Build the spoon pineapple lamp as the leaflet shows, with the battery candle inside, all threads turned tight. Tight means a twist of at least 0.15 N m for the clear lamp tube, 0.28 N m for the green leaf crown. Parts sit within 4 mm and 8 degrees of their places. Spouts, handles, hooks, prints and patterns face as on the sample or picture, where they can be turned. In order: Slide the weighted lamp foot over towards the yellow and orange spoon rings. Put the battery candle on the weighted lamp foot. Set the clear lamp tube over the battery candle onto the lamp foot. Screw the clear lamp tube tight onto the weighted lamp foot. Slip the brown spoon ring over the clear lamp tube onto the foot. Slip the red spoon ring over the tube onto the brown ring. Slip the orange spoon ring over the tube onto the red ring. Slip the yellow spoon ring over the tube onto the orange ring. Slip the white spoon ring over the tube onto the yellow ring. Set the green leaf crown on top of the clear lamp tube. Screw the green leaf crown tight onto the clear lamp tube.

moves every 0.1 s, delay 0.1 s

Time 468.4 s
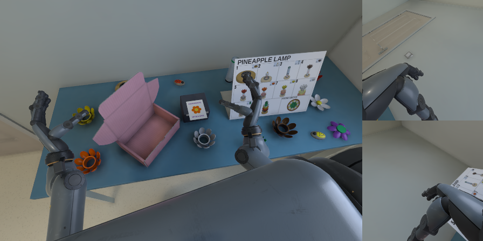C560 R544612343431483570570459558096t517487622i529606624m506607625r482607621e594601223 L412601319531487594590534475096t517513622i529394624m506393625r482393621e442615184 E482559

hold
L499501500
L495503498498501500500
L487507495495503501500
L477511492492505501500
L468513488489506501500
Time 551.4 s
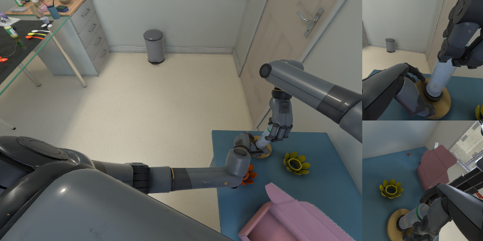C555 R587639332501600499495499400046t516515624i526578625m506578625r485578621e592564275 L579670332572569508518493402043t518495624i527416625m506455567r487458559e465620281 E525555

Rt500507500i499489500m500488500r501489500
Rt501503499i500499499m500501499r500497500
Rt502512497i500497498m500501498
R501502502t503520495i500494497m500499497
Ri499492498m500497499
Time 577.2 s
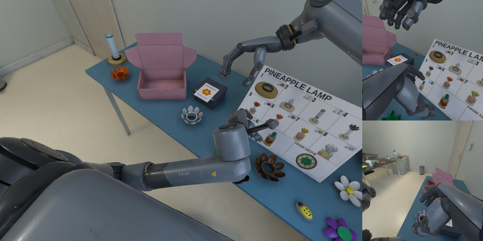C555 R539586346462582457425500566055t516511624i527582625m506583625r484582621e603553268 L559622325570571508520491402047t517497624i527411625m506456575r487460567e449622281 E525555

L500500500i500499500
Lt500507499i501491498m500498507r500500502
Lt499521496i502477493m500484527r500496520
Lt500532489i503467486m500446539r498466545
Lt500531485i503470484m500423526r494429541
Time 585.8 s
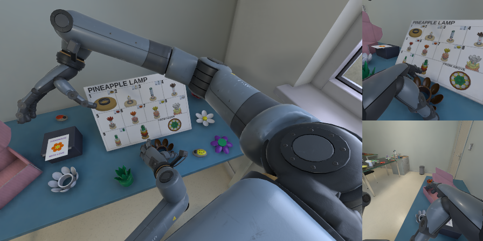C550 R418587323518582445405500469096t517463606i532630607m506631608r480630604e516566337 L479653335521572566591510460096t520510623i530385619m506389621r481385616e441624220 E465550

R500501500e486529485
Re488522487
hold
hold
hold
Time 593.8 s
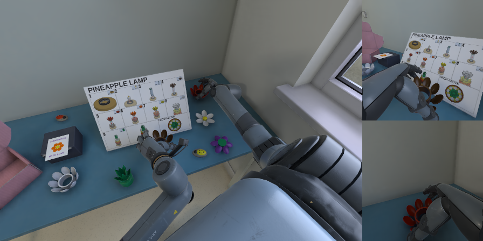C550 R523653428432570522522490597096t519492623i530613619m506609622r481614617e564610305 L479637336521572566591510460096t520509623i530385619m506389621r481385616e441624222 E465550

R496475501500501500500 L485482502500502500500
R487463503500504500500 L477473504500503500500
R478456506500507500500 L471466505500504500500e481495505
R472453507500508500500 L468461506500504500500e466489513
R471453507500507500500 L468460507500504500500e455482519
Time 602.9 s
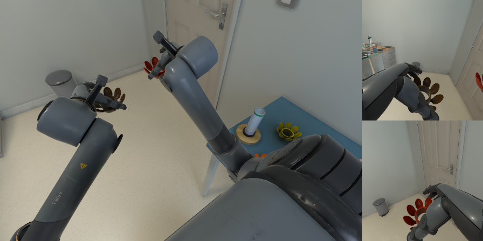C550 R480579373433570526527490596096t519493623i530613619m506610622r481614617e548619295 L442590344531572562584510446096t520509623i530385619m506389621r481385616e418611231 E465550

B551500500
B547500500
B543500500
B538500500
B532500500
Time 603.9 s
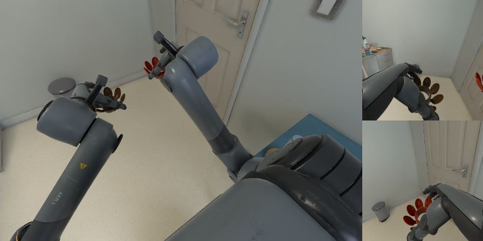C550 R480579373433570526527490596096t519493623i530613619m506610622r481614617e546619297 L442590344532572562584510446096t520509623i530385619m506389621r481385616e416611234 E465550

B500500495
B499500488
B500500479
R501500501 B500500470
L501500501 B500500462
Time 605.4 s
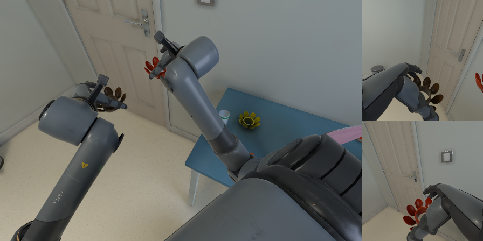C550 R480579373433570526527490596096t519493623i530613619m506610622r481614617e544619299 L442590344532572562584510446096t520509623i530385619m506389621r481385616e416611232 E465550

B500500415
R500500499 B500500415
B500500415
B500500416
B500500420
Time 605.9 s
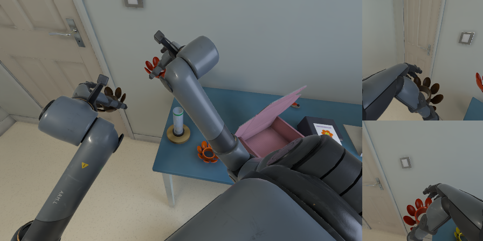C550 R480579373433570527528490596096t519493623i530613619m506610622r481614617e544619299 L442590344531572562584510446096t520509623i530385619m506389621r481385616e416611232 E465550

B500500423
B500500427
B500500430
B500500437
B500500443
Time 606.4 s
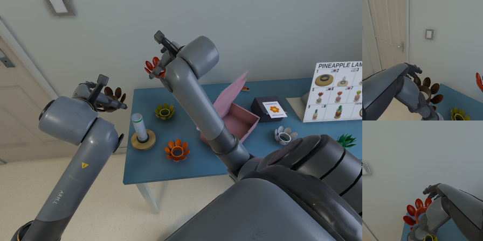C550 R480579373433570527528490596096t519493623i530613619m506610622r481614617e544619298 L442590344531572562584510446096t520509623i530385619m506389621r481385616e415611233 E465550

R499500499 L499500499 B500500449
B500500455
R499500500 B500500463
R499499500 B500500471
L499500499 B500500479
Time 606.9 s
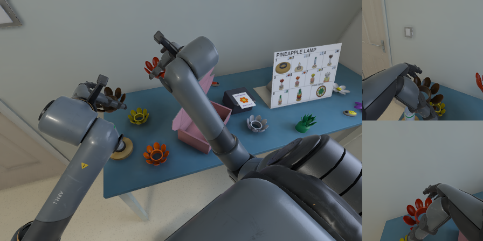C550 R480579373433570527528490596096t519493623i530613619m506610622r481614617e545619298 L442590344531572562584510446096t520509623i530385619m506389621r481385616e416611234 E465550

B500500487
R498500499500499500500 L498499499
hold
hold
hold
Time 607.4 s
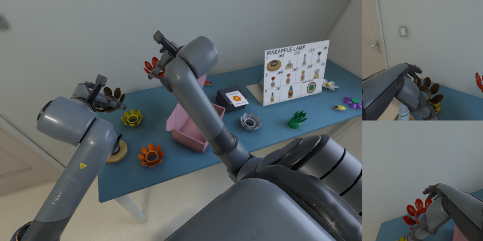C550 R479579373433570526527490596096t519493623i530613619m506610622r481614617e546619298 L442590344531572562584510446096t520509623i530385619m506389621r481385616e416611234 E465550

hold
hold
L498507506500503500500
L495515514499507500500
L492522521499510500500
L490525525499512500500
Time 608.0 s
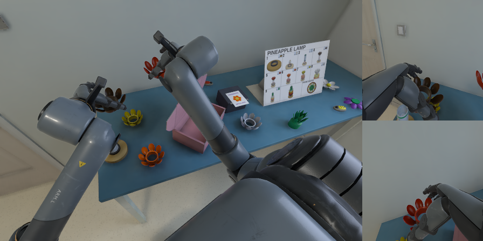C550 R479579373433570526527490596096t519493623i530613619m506610622r481614617e546619298 L441593347534572560581509442096t520509623i530385619m506389621r481385616e415611234 E465550

L491525525499512500500
L492521522500510500500
L493515511500507500500
L494510501500505500500
L497505497
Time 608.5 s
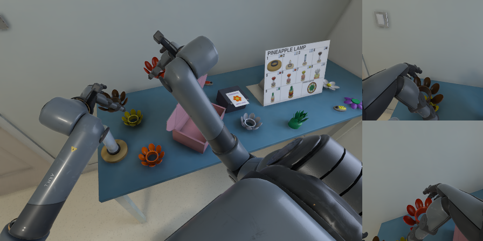C550 R480579373433570526527490596096t519493623i530613619m506610622r481614617e546619297 L437604357545573551569508428096t520509623i530385619m506389621r481385616e411609234 E465550

hold
hold
hold
L500500500
hold
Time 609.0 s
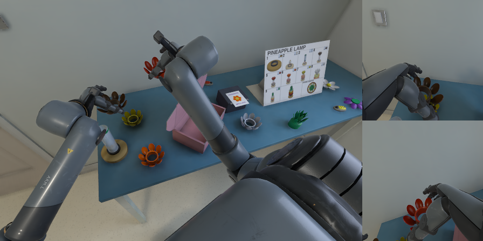C550 R480579373433570526527490596096t519493623i530613619m506610622r481614617e546619297 L436606357546573550567508426096t520509623i530385619m506389621r481385616e410609233 E465550

hold
L495501488500496500500e497503489
L489503476500493500500
L486504468500492500500
L486503467501491500500
L489504471500492501500
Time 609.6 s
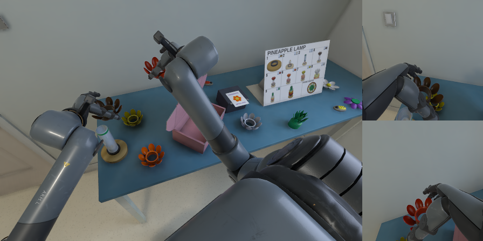C550 R480579373433570526527490596096t519493623i530613619m506610622r481614617e546619297 L432607348542573554573509432096t520509623i530385619m506389621r481385616e410612225 E465550

L491505477500493501500
L494508486500496500500
L497511494
L499512498
L499511499
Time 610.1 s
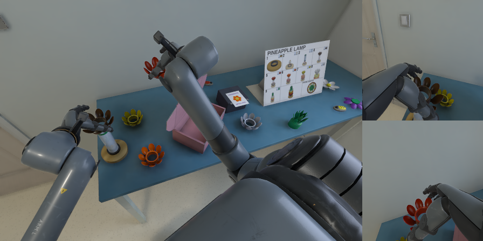C550 R480579373433570526527490596096t519493623i530613619m506610622r481614617e546619298 L428611338536573558579509440096t520509623i530385619m506389621r481385616e412616215 E465550

L500510500
L500510500
Le499500498
hold
hold
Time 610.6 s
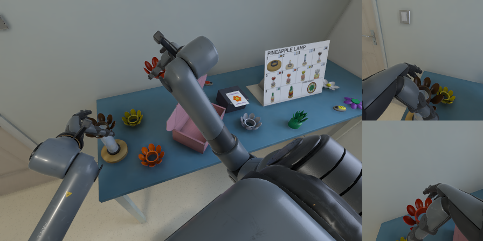C550 R480579373433570526527490596096t519493623i530613619m506610622r481614617e546619298 L427616338536573558579509440096t520509623i530385619m506389621r481385616e412616213 E465550

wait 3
L500500500
hold
hold
L500514500
L500529500
L500538499e507505489
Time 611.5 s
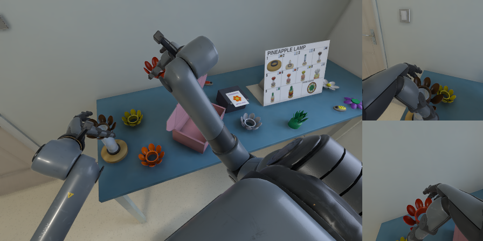C550 R480579373433570526527490596096t519493623i530613619m506610622r481614617e546619298 L427620338536573558579509439096t520509623i530385619m506389621r481385616e413617212 E465550

L500539499
L500540499499500500500
L500536500499500499500
L500529500
L500523500
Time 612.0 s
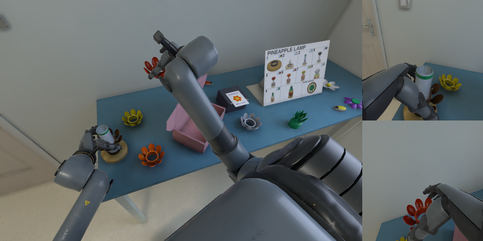C550 R480579373433570526527490596096t519493623i530613619m506610622r481614617e546619298 L428640338536574557579508439096t520509623i530385619m506389621r481385616e418620207 E465550

L500516500
L500511500
L500506499
hold
hold
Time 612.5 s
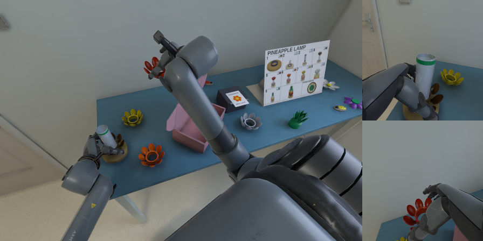C550 R480579373433570526527490596096t519493623i530613619m506610622r481614617e546619298 L428646338536574557579508439096t520509623i530385619m506389621r481385616e421621206 E465550

L500499500
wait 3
Lt500496501m500504501
Lt500501500m500500501
Li500499499m500499499r500499499
Lt500502499i500498499m500499499r500498499
Lt500502499i500497498m500498498r500497498
Lt500504498i500496498m500497498r500496498
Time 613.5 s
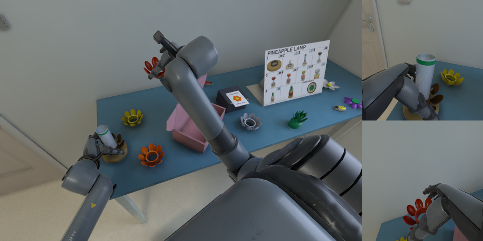C550 R480579373433570526527490596096t519493623i530613619m506610622r481614617e546619298 L428646338536574557579508439096t520511623i530384618m506387620r481384616e421621206 E465550

Lt499512495i501493495m500492495r499492494
Lt498517490i501489491m500489492r499488490
Lt498520487i501493493
Li501494494m500490493
Li500496496m500493495r500498498
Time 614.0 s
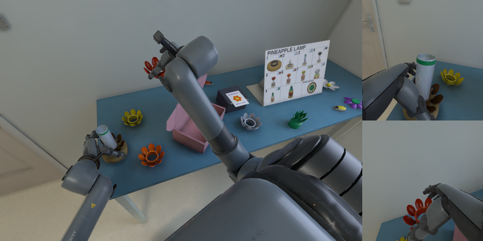C550 R480579373433570526527490596096t519493623i530613619m506610622r481614617e546619298 L428646338536574557579508439096t518526616i531374610m506376612r480371606e421621206 E465550

Lt500503497r500499499
Lt500502498
hold
hold
R489506502500499500500 L496493495t500499500i500501501m500501501r500502501e491496495
R476513504 L492486489t500494504i499507506m500506506r501507506
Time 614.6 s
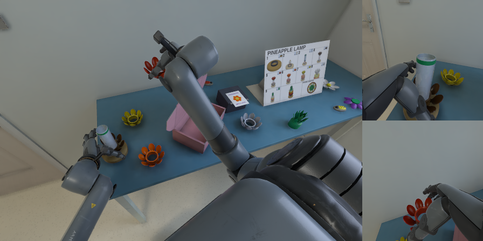C550 R480579373433570526527490596096t519493623i530613619m506610622r481614617e546619298 L428646338536574557579508439096t517537607i532370606m506369608r479369604e421621206 E465550

R463520503500498500500 L488481483t500491509i499512510m500512510r501512510
R456525499500496500500 L485482479t500488509i499512510m500512510r501511509
R457527487500495500500 L479489475i500504503m500503502r501506504
R463527475500494500500e498507485 L475498472500501500500t499495502i500501500m500500499r500504503
R472526463501493500500e506509478 L475500473t499503499i500504502m500503502
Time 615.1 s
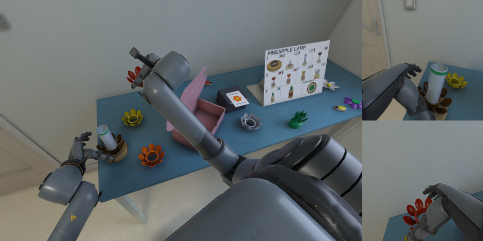C550 R461590372432570522522490597096t519493623i530613619m506610622r481614617e540621295 L420639328536574557579508439096t517525616i530382616m506381618r481382614e414618197 E465550

R481523456500493500500e511509474 L478500477t500501499r500503502
R484520459500493501500 L483500482t500499499m500505503
R483519466500494501500 L487500487t500497500
R482515477500496500500 L493501493
R483510486500497500500
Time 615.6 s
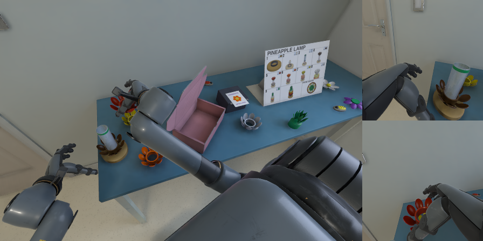C550 R449602352429569514510490599096t519493623i530613619m506610622r481614617e544625284 L409639317537573557579508439096t517523617i530386618m506384619r481385616e409612185 E465550

R489505493499498500500 Lt500497502i500503502m500502501
Lt500500501i500500501m500500501
Lm500499500
Li500499499
Lt500500499
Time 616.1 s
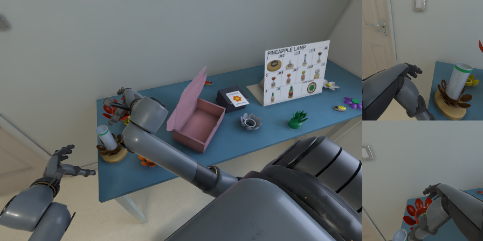C550 R444605348429569512507490599096t519493623i530613619m506610622r481614617e542625282 L409639317537573557579508439096t517521618i530386619m506385620r481385616e409612184 E465550

hold
hold
hold
R489501493e498499506
R478503486e496497515
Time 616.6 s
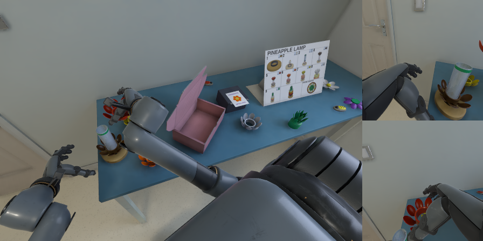C550 R444605347429569512507490599096t519493623i530613619m506610622r481614617e542625282 L409639317537573557579508439096t517521617i530386618m506384620r481385616e409612184 E465550

R472504483e490497512
R471504483e487497511
R474504484e489496514
R480505487500499500500e492497510
R488508492
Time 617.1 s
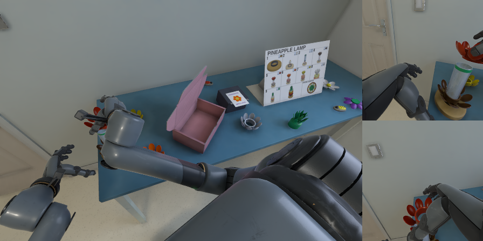C550 R430607339429569512507490599096t519493623i530613619m506610622r481614617e538623289 L409639317537573557579508439096t517521617i530386618m506384620r481385616e409612184 E465550

R494511496
R499512498
R500511499
R500510500
R500509500
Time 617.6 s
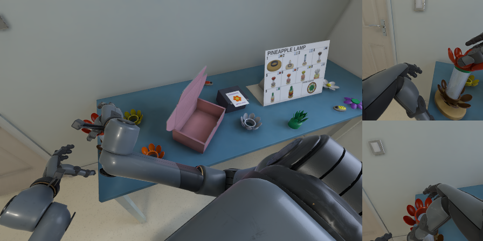C550 R427612337429569512507490599096t519493623i530613619m506610622r481614617e537623288 L409639317537573557579508439096t517521617i530386618m506384620r481385616e409612184 E465550

R501506500
hold
R500500500
hold
hold
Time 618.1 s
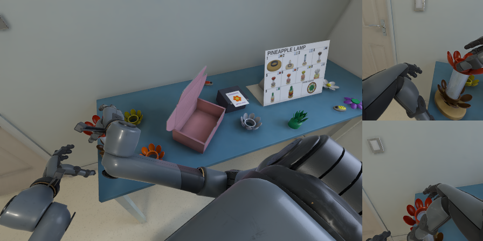C550 R427615337429569512507490599096t519493623i530613619m506610622r481614617e538624287 L409639317537573557579508439096t517521617i530386618m506384620r481385616e409612184 E465550

R500511500
R500524500e509501497
R501533500e511501496
R501534500e510502494
R500532500e507502493
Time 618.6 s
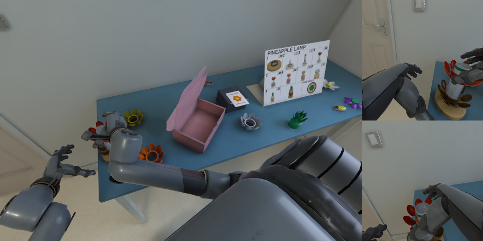C550 R427625337429570512507490599096t519493623i530613619m506610622r481614617e541624286 L409639317537573557579508439096t517521617i530386618m506384620r481385616e409612184 E465550

R500529499e505501495
R500523499e504500496
R501516500500501499500e502500497
R501512500
R500509500500500500500
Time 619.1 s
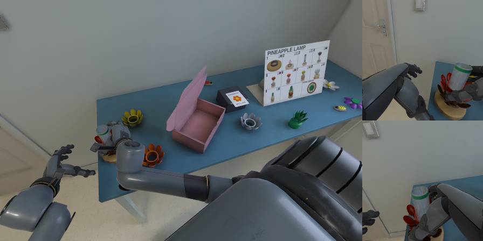C550 R427638337430570512507490599096t519493623i530613619m506610622r481614617e544625284 L409639317537573557579508439096t517521617i530386618m506384620r481385616e409612184 E465550

hold
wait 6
Rt500503501m500497501
Rt500501500m500500501
Rt500499499i500501499m500501499r500501499
Rt500497499i500502499m500501499r500502499
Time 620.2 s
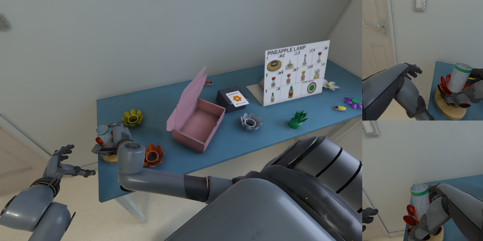C550 R427639337429570512507490599096t520492623i530613619m506611622r481614617e544625283 L409639317537573557579508439096t517521617i530386618m506384620r481385616e409612184 E465550

Rt500496499i500503498m500502498r500503498
R500500500t500497499i500504498m500503498r500504498
Rt499487495i501508494m500508495r499508494
Rt498482490i502513489m500511492r499512490
Rt498478486m500514490r499509492
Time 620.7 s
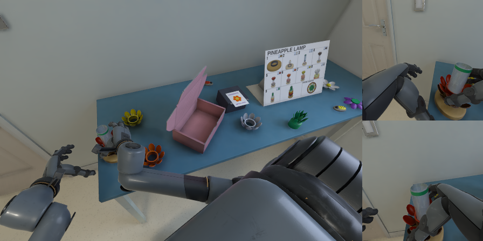C550 R427639337429570512507490599096t519486621i530618616m506615619r481619614e544625283 L409639317537573557579508439096t517521617i530386618m506384620r481385616e409612184 E465550

Rt499484488i501507494r499506495
Rt499489491m500507495r500504497
hold
Rt500499499
R501500500t500501500i500499501m500499501r500497502 Lt500499501i500501501m500502501r500501501
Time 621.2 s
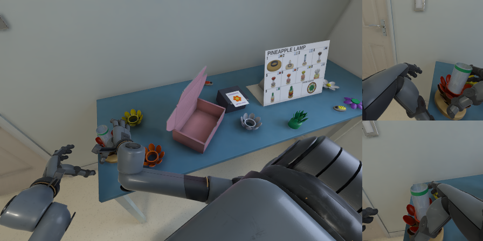C550 R427639337429570512507490599096t517463607i532629606m506630608r480631605e544625283 L409639317537573557579508439096t517521617i530386618m506384620r481385616e409612184 E465550

R507494499t500506505i499493506m500493507r501491507 L508497497i500501500m500501500r500502501
R514486498t500510509i499489510m500488510r501487510 L519495494500499500500t500500501m500501500r500501501
R521477499t500511508i499488509m500488509r501488509 L531492490t500499500i500501500m500501500r500501501e515507493
R525471501t500511506i499492506m500494504r501495504 L541491488t500495502i500502502m500502501e519509492
R523466511499499499500t500503501i499494504m500495503r500495503 L546492487t500499500i500500501m500501501e523511492
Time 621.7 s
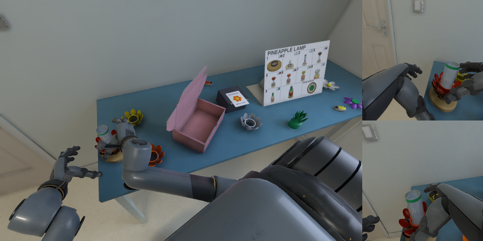C550 R434632337429570512507490599096t517474615i530618616m506619618r481617615e549624282 L418637314536574557579508440096t517520618i530387619m506386620r481386618e413614182 E465550

R518463522498498499500 L547493489t500497501i500498499m500499500e526511494
R515460529497498499500m500497502 L549495492501500500500t500502499i500500499m500500501e527511497
R514460531497499499500t500502500 L550498496501501501500i500501500e526511502
R514460531498499499500t500502501i500498501 L549500503501502500500i500501501m500501500e523511510
R515459530498498499500i500499500 L546502512500503500500
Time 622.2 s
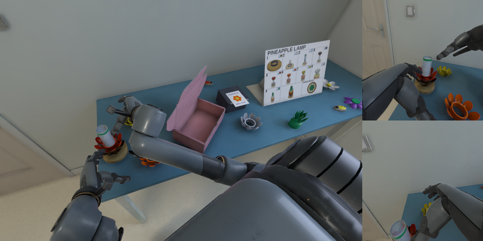C550 R443612349430571507504494600096t517478617i530614619m506615620r481614617e552621292 L445634309536573558579510439096t517519618i530388619m506387621r481387618e426620180 E465550

R516460528498498499500t499501501e498486528 L538506518500504500500
R517461527497498500500e498485527 L529510520
R516463524i500501500e498486523 L520512518501502499500
R514468520498499500500t500501500 L512512513
R511476514 L505508507
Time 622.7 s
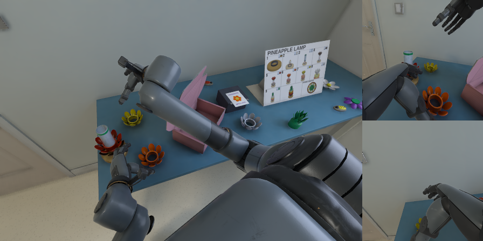C550 R452592363430572502501499600096t517479618i530613619m506614620r481614617e551614306 L461638318538573557576510436096t517519618i530388620m506387621r481387618e435625190 E465550

R509481511499499500500
R505489507
R502496503
hold
hold
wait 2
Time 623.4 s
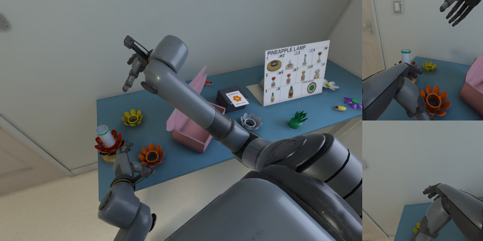C550 R455585367430572500500500600096t517480618i530614619m506614620r481614617e550611311 L462640319539573557576510436096t517519618i530388620m506387621r481387618e436625192 E465550

hold
hold
R500501500
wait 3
L505509507
L510518514
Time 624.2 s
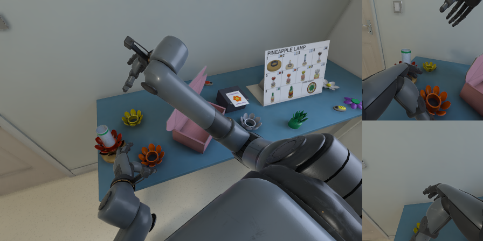C550 R455586367430572500500500600096t517480618i530614619m506614620r481614617e550611311 L462640320539573557576510436096t517519618i530388620m506387621r481387618e436625192 E465550

L512521517
L511520516
L509517514e505502514
L507513510e496500513
L506511508e492499512
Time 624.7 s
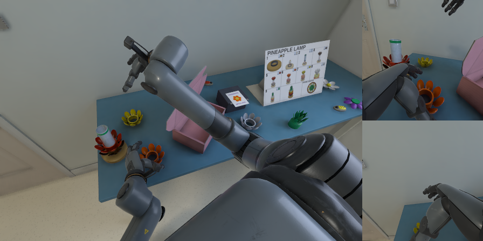C550 R455585367430572500500500600096t517480618i530614619m506614620r481614617e550611311 L468650328539573557576510436096t517519618i530388620m506387621r481387618e441626199 E465550

L504509506e493499510
R500500500 L502505503
L501501501
hold
hold
hold
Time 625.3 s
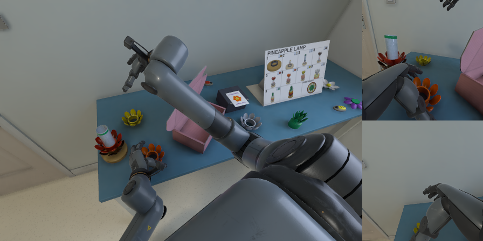C550 R455585367430572500500500600096t517480618i530614619m506614620r481614617e550611311 L470653330539573557576510436096t517519618i530388620m506387621r481387618e438626203 E465550

Lt500496502m500505501
Lt501492503
Lt500496502m500505501
Lt501492503m500505501
Lt501492503m500505501
Lt501492503m500505501
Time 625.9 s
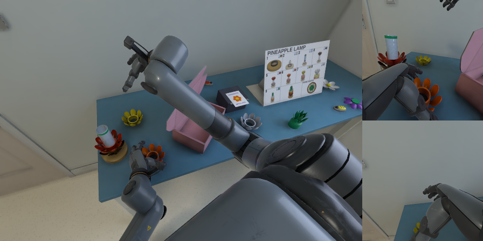C550 R455585367430572500500500600096t517480618i530614619m506614620r481614617e550611311 L470653330539573557576510436096t518512621i530388620m506394622r481387618e438626203 E465550

Lt501492503m500505501
Lt501492502
Lt501491502
Lt500490502
Lt500492502
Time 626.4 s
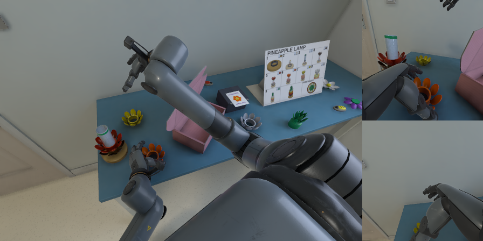C550 R455585367430572500500500600096t517480618i530614619m506614620r481614617e550611311 L470653330539573557576510436096t519507624i530388620m506393622r481387618e438626203 E465550

hold
L500498500
L500489500
L499477499
L497464496500499500500e496500501
L495455493500498501500e495499501
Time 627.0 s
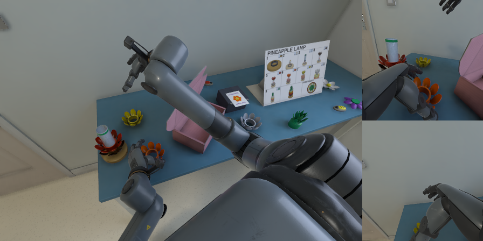C550 R455586367430572500500500600096t517480618i530614619m506614620r481614617e550611311 L469649330539572557576510436096t519506624i530388620m506393622r481387618e438626203 E465550

L493452492500498501500e497499503
L490450494500498500500e498499507
L486452502500498500500e488497519
L482456512500498500500e479494530
L476464523e478491536
